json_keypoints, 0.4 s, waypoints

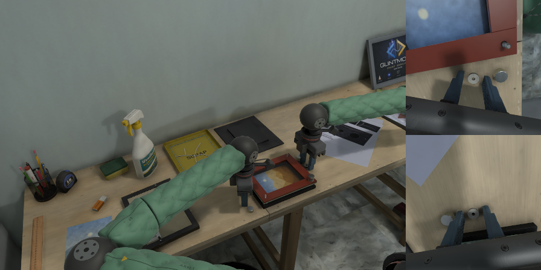R 638 -95 13, 0 0 -100, -100 0 0, 33. L 606 191 14, 0 0 -100, -89 45 0, 33. Camera -35 563 844, 75 -29 -60, -42 -90 -9
{"right": {"points": [638.5, -94.9, 133.1, 665.0, -94.9, 13.1, 611.8, -94.7, 13.1]}, "left": {"points": [606.0, 190.8, 133.6, 582.5, 202.6, 13.6, 629.7, 178.8, 13.7]}}

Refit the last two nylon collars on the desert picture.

{"right": {"points": [638.4, -94.9, 133.3, 648.3, -94.8, 13.3, 628.2, -94.7, 13.3]}, "left": {"points": [606.1, 190.8, 133.7, 597.2, 195.2, 13.7, 615.1, 186.2, 13.7]}}
